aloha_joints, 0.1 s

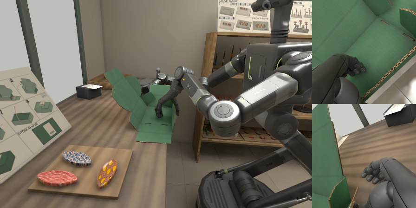R joints 48 22 -12 58 85 -64 9, 648 -175 825, -9 90 -42, 100 7 -7, 57, tips 14 11 124, 21 83 125, 4 83 125, -12 83 121, -27 85 109. L joints 64 20 -61 101 40 -95 53, 492 31 806, -21 5 -98, -96 18 21, 74, tips 15 0 124, 21 -88 126, 4 -91 125, -12 -94 122, -27 -95 107. Torso joints 216. Base. Camera 505 849 1167, 6 -93 -35, -100 -8 4
[1.114, 0.344, -1.073, 1.758, 0.702, -1.666, 0.922, 0.77, 0.015, 0.000, 0.124, 0.021, -0.088, 0.126, 0.004, -0.091, 0.125, -0.012, -0.094, 0.122, -0.027, -0.095, 0.107, 0.842, 0.389, -0.207, 1.020, 1.487, -1.113, 0.163, 0.60, 0.014, 0.011, 0.124, 0.021, 0.083, 0.125, 0.004, 0.083, 0.125, -0.012, 0.083, 0.121, -0.027, 0.085, 0.109, 0.216, 0.000, 0.000, 0.000]

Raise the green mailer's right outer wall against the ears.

[1.108, 0.338, -1.079, 1.719, 0.719, -1.669, 0.907, 0.91, 0.015, 0.000, 0.124, 0.020, -0.101, 0.124, 0.003, -0.106, 0.125, -0.012, -0.094, 0.122, -0.027, -0.095, 0.107, 0.842, 0.391, -0.210, 1.025, 1.479, -1.107, 0.172, 0.59, 0.015, 0.011, 0.124, 0.021, 0.082, 0.125, 0.004, 0.083, 0.125, -0.012, 0.082, 0.121, -0.027, 0.084, 0.109, 0.215, 0.000, 0.000, 0.000]
